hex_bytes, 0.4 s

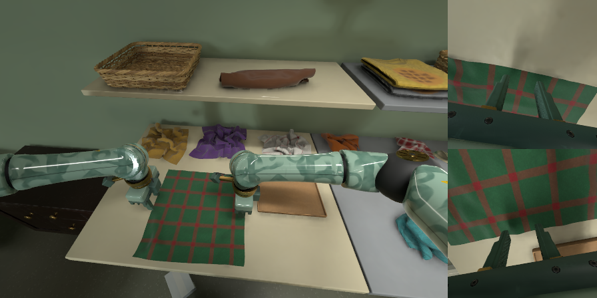R 58 546 262, 1 100 -1, 9 1 100, 42. L -238 544 289, 0 100 1, 9 -1 100, 42. Base. Head 6 46. Camera 1406, 0 72 70, 100 0 0

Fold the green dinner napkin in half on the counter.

7F38099238008008009F58057D992F8008008009F2800800800800800
